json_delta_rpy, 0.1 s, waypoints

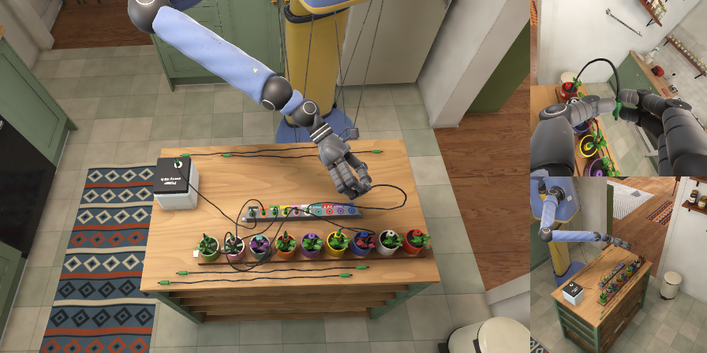R 916 -395 1231, 87 29 -40, 47 -71 52, 3, tips 0 -15 159, 15 8 161, -15 12 161. Base. Camera 1235 -769 2071, -48 15 -87, 37 93 -4

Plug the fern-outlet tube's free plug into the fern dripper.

{"arm": {"position": {"x": 66.7, "y": 52.8, "z": 24.6}, "rotation": {"roll": 8.1, "pitch": -9.3, "yaw": -5.0}, "grip": 0.00, "thumb": {"thumb_x": 0.0, "thumb_y": 22.1, "thumb_z": -14.9}, "index": {"index_x": 0.0, "index_y": -17.0, "index_z": -10.8}, "middle": {"middle_x": 0.0, "middle_y": -21.0, "middle_z": -12.0}}}
